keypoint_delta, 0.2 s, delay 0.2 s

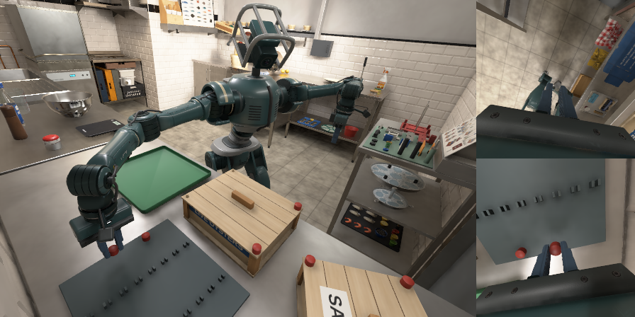R -274 485 342, 0 100 -1, -66 -1 -75, 21. L 458 377 859, 0 100 0, -49 0 -87, 14. Base. Camera 543, 4 51 86, 100 -8 0

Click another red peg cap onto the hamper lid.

R558465567488499485515500516 L500500500 B500500500
